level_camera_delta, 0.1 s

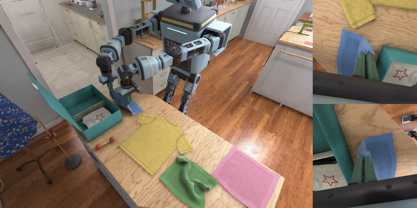R -317 688 855, 0 100 0, 72 0 70, 4. L -168 676 716, 0 100 1, -72 0 -69, 3. Base. Camera 818, 0 70 71, 100 0 0

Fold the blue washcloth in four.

R499506503499500503499 L500506498497499501501 B500500500
